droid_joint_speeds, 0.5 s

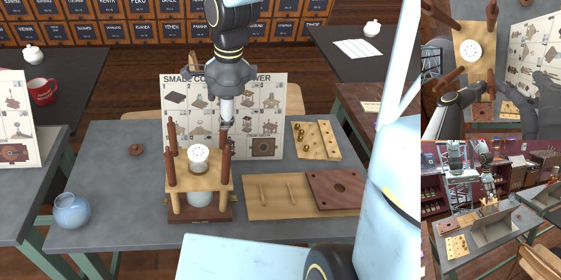R joints -4 16 22 128 -11 36 26, 512 198 294, 3 1 -100, 99 15 3, 15, tips 0 -19 175, 30 95 176, 0 20 178, -30 108 170. Torso joints 543. Camera -33 167 765, 70 9 -71, 13 -99 1

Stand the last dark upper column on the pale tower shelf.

[-0.02, 0.03, -0.01, 0.01, -0.03, -0.04, 0.03, 1.00, 0.000, 0.000, 0.000, 0.000, 0.000, 0.000, 0.000, 0.000, 0.000, 0.000, 0.000, 0.000, 0.000]
